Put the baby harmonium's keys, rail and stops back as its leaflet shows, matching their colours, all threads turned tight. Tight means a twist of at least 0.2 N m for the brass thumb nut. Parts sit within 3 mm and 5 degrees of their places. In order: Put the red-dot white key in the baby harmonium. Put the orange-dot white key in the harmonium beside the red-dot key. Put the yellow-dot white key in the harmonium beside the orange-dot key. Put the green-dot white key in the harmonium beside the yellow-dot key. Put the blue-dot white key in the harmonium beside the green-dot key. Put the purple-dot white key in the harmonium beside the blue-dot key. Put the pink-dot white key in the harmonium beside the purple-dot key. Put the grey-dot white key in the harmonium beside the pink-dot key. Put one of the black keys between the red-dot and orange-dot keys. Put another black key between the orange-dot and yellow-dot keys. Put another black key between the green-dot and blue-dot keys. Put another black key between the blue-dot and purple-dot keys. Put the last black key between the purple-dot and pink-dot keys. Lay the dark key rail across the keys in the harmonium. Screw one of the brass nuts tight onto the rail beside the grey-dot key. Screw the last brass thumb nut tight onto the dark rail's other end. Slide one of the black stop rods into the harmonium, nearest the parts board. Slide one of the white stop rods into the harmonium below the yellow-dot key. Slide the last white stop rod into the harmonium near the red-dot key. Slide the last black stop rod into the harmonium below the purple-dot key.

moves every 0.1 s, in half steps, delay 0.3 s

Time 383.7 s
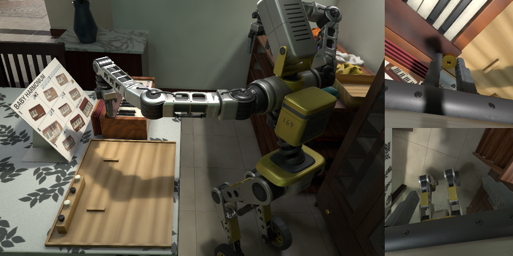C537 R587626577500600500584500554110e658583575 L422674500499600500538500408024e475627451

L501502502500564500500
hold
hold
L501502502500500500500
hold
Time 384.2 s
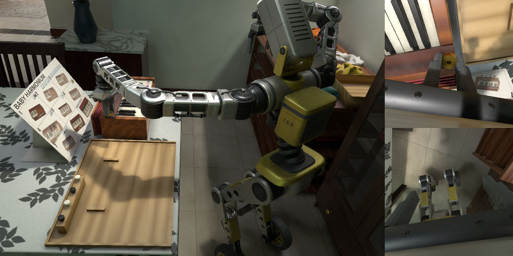C537 R587626577500600500584500554110e658583575 L422674500499600501459500409024e475627451

L500502500500500500510
L500502500500500500509
hold
L500500500500498500500
L500500500500490500500
L500500500500452500500
L500500500499412498500
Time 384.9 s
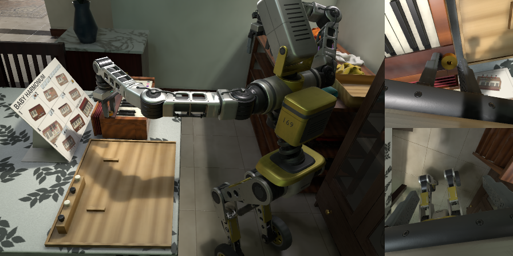C537 R587626578500600500584500554110e658583575 L422674500499600500458500409033e475627451

L500500500499394498500
L500500500500390500500
L502500499500390500500
L502500499500390500500
L500500500500390500500e502496499
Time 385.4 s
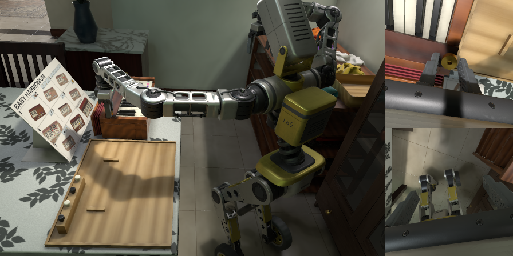C537 R587626578500600500584500554110e658583575 L422674500500600500514500401033e475627452

L500500500500390500500
L500500500501388502500
L500500500501388502500
L500500500500390500500
L500500500500390500500
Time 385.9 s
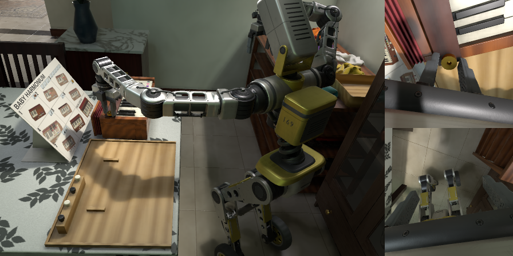C537 R587626577500600500584500554110e658582575 L422674500500600500593500463033e475627452

L501500502500390500500
L500500500500390500500
Re499500498 L500500500500390500500e500494500
L500500500500390500500
L500500500500390500500
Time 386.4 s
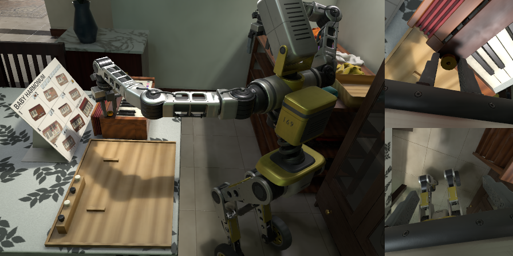C537 R587626578500600500584500554110e658583575 L422674500500600500578500563033e475628451

L500500500500390500500
L500500500500390500500
L500500500500390500500
L500500500500388500500
L500500500500388500500
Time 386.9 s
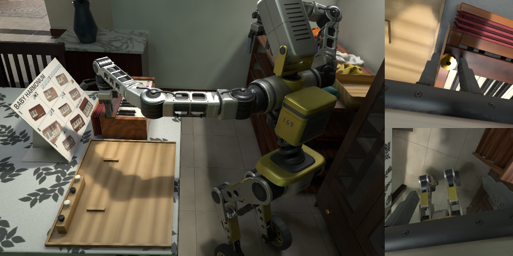C537 R587626577500600500584500554110e658583575 L422674500500600500483500599033e475627451

L500500500500390500500
L500500500500390500500
L500500500500390500500
Re499500498 L500500500500398500500e499494498
L500500500500436500500
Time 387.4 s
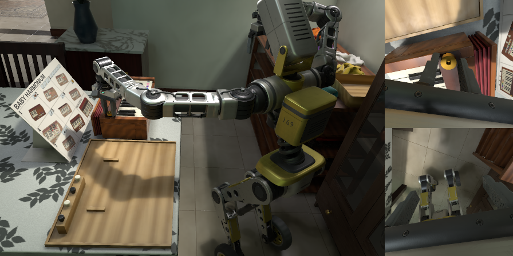C537 R587626577500600500584500554110e658583575 L422674500500600500403500523033e475628451

hold
hold
hold
L500500500500500500500
L500500500500500500467
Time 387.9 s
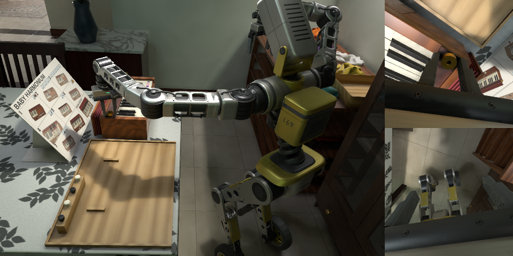C537 R587626577500600500584500554110e658583575 L422674500500600500407500464033e475627451

hold
hold
hold
L500500500500508500500
L500500500500546500500
L500500500500588500500
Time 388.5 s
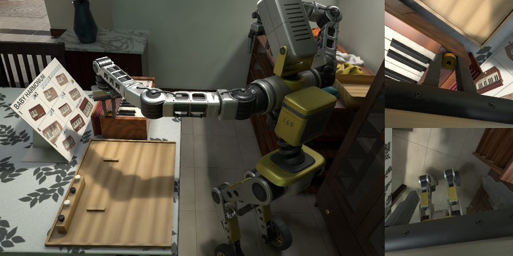C537 R587626577500600500584500554110e658583575 L422674500500600500407500464024e475627451

L500500500500608500500
L500500500500610500500
L500500500500610500500
L500500500500610500500
L500500500500612500500
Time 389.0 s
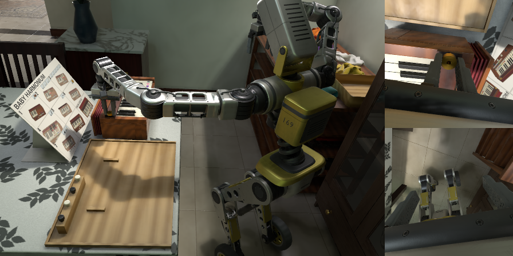C537 R587626577500600500584500554110e658583575 L422674500500600500402500520024e475627451

L500500500500612500500
L498500501500610500500
L498500501500610500500
L498500501500610500500
L498500501500610500500
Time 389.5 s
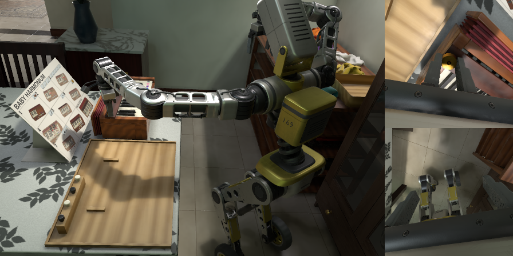C537 R587626577500600500584500554110e658583575 L422674500500600500469500595024e475628451

Re502500499 L498500501500612500500e500492500
L498500501500612500500
L500500503500610500500
L500500503500610500500
L500500503500612500500
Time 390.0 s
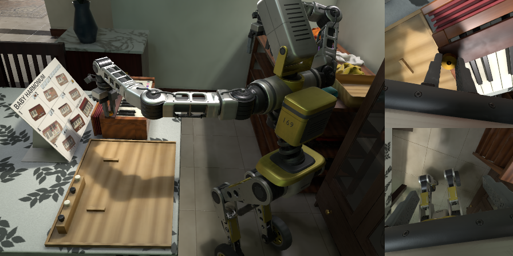C537 R587626577500600500584500554110e658583575 L422674500500600500568500574024e475627451

L500500503500610500500
L500500503500610500500
L500500503500612500500
L501500502500612500500
L501500502500610500500
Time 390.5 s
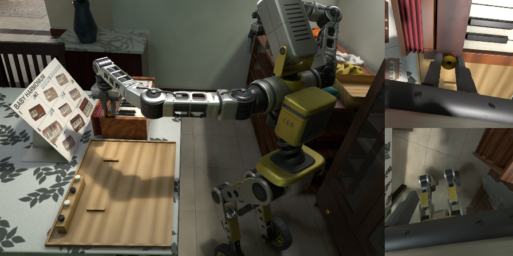C537 R587626577500600500584500554110e658583575 L422674500500600500597500477024e475627451

L501500502500610500500
L501500502500612500500
L501500502500612500500
L501500502500602500500e501494502
L501500502500564500500
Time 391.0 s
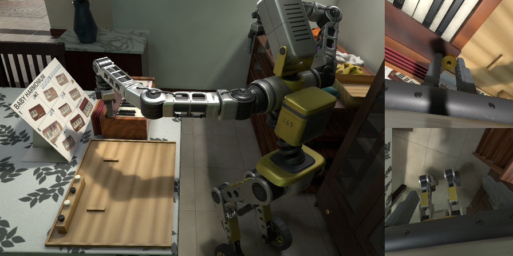C537 R587626577500600500584500554110e658583575 L422674500500600500528500404024e475627451

hold
hold
L501500502500500500500
L501500502500500500510
L501500502500500500509
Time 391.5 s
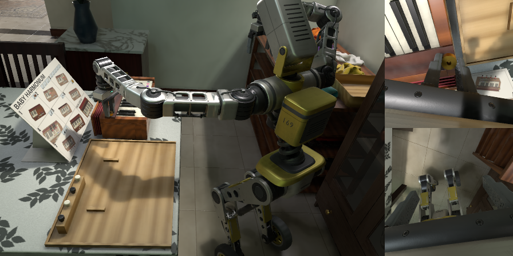C537 R587626577500600500584500554110e658583575 L422674500500600500459500409024e475627451

hold
hold
L499502498500492500500
L499500498500452500500
L499500498500410500500
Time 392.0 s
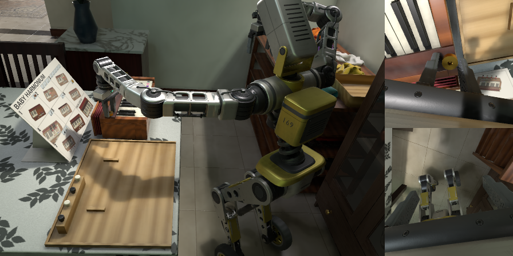C537 R587626578500600500584500554110e658583575 L422674500500600500458500409033e475627451

L500500500500394500500
L500500500500390500500
L500500500500390500500
L500500500500390500500
L500500500500390500500
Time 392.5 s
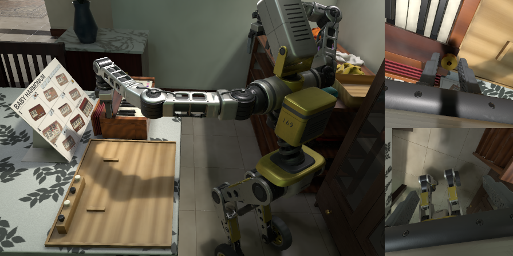C537 R587626577500600500584500554110e658583575 L422674500500600500524500403033e475627451

L500500500500390500500
L500500500500390500500e502496499
L500500500500390500500
L500500500501388502500
L500500500500388500500
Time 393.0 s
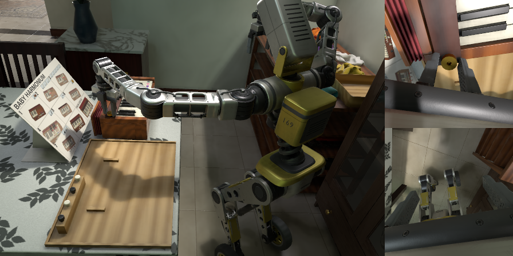C537 R587626577500600500584500554110e658582575 L422674500500600500599500483033e475627452

L500500500500390500500
L500500500500390500500
L500500500500390500500
L500500500500390500500
Re499500498 L500500500500390500500e500494500
